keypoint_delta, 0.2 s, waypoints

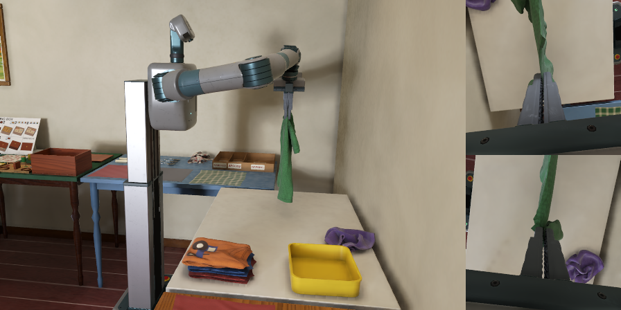R 242 207 1703, 3 97 24, 99 0 -11, 4. L 262 188 1881, -2 99 -16, -99 0 11, 3. Base. Camera 1472, 0 22 98, 100 -2 0

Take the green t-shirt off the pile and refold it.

R498528486508491530499491531 L500498500495500498504500497 B500500500
